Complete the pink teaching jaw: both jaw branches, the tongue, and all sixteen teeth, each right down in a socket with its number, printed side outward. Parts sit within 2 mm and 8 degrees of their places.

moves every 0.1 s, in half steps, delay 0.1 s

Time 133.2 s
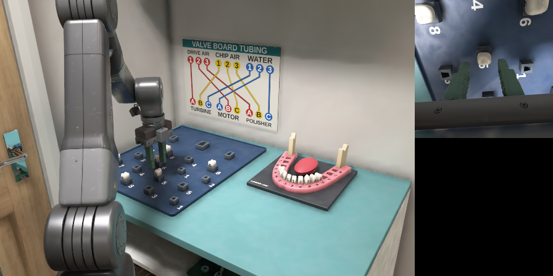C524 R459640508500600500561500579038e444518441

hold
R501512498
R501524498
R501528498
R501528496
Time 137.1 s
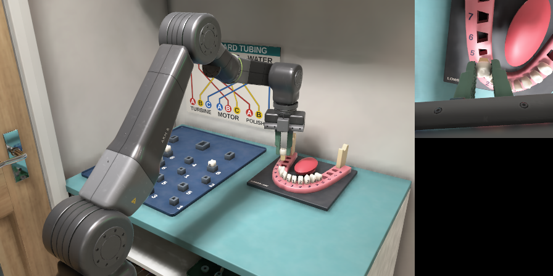C524 R554633506500600500595500469020e492536448

hold
R497500500
R496500499
hold
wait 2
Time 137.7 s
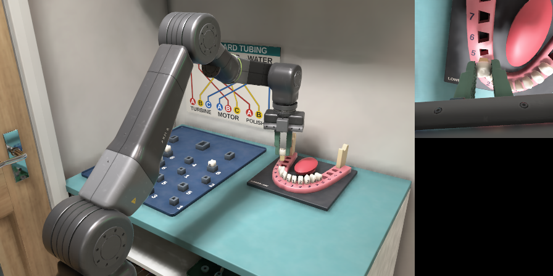C524 R554633506500600500595500469019e492536448

R498514499
R498528499
R498534499
R498530499
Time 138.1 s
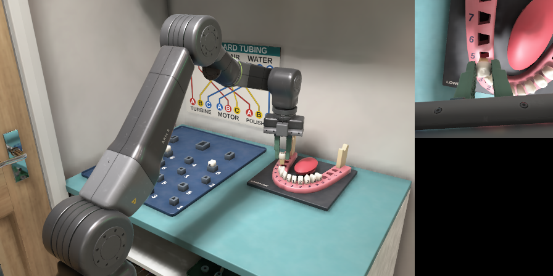C524 R554638506500600500595500469019e493538450

R498524499
R498520499
R498518499
R498516499
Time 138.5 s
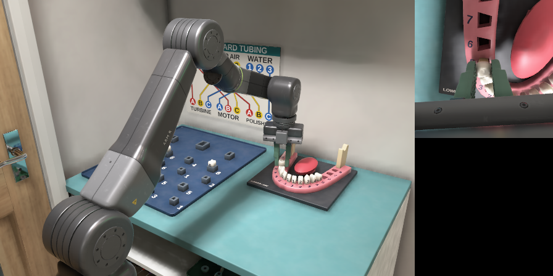C524 R554643506500600500595500469019e493540451

R498512499
R498508499
R498504499
hold
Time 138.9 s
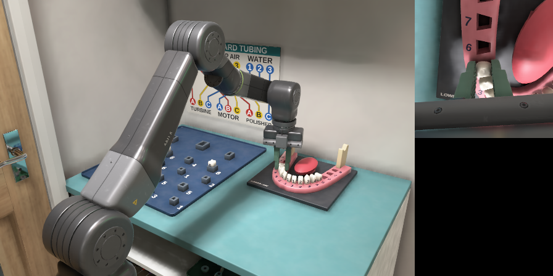C524 R554646506500600500595500469019e494541452

hold
R498500499500500500510
R498500499500500500509
hold
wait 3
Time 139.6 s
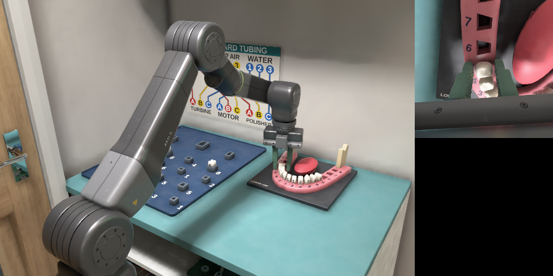C524 R554646506500600500595500469028e494541452

R498492499
R498484499
R498472499
R498460499
R485454506500494500500
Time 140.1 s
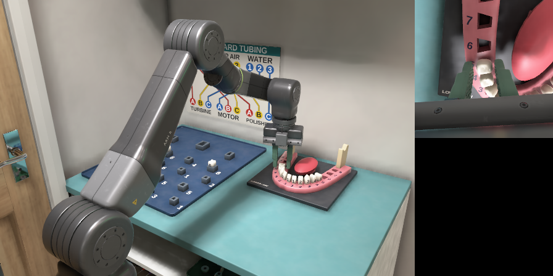C524 R554642506500600500595500469028e493539450

R459454517500484500500
R430458532500474500515
R405468545500466500500
R391478552500460500500
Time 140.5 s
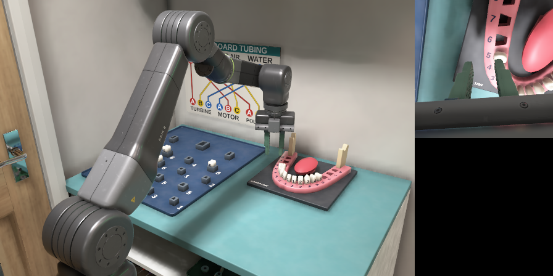C524 R545633510500600500598500481028e487535450

R388486553500458500500
R388490553500458500500
R388496553500458500500
R388498553499458502500
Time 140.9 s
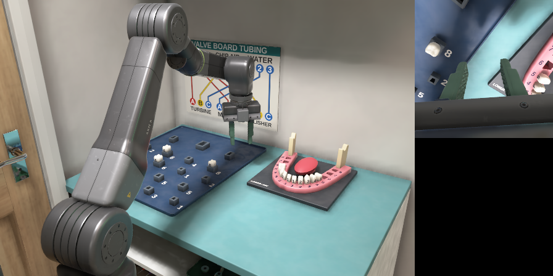C524 R521630522501600500599500512043e474531453

R388500553499458502500
R388504553502458501500
R387508552502458501500
R388510553502458501500
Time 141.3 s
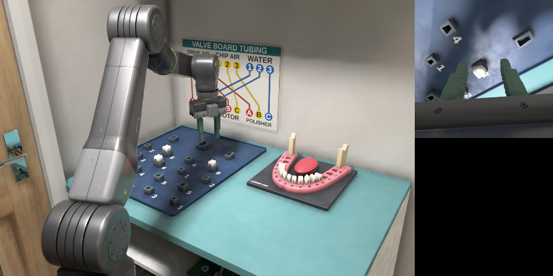C524 R493631536500600500588500547043e459533459

R388514553500458500500
R397520549500460500500
R409526543502464501500
R433528531502474501500
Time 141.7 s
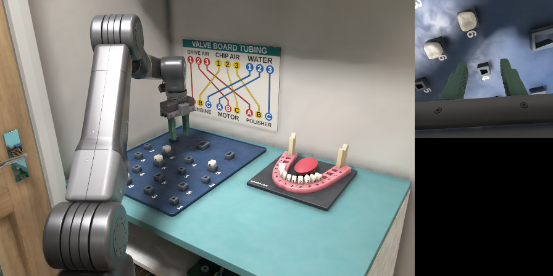C524 R471634547501600499571500570043e450538465

R462526516502486501500
R484518505502494501500
hold
hold
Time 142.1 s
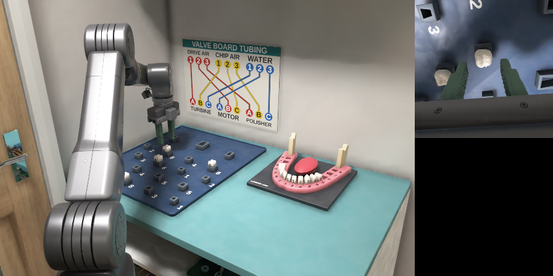C524 R461640552500600500561500579043e445542469

hold
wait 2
R502496497
hold
R502498497
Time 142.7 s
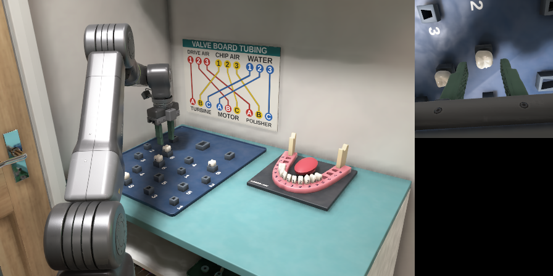C524 R461640552500600500561500579043e445542469

hold
hold
R500510497
R500522497
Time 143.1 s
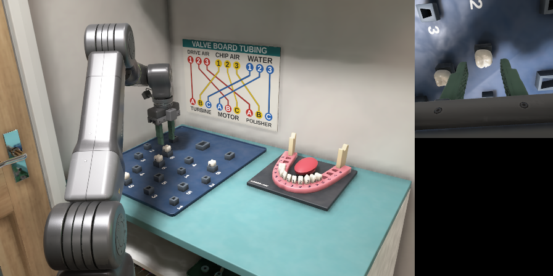C524 R461641552500600500561500579043e445543469

R501528498
R500528497
R501522496
R500514497500500500460
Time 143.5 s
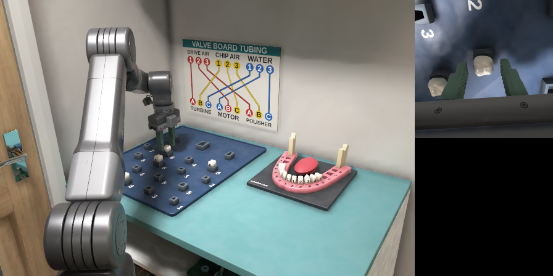C524 R461647552500600500561500579043e445545471

R501506498500500500460
R501500498500500500460
hold
hold
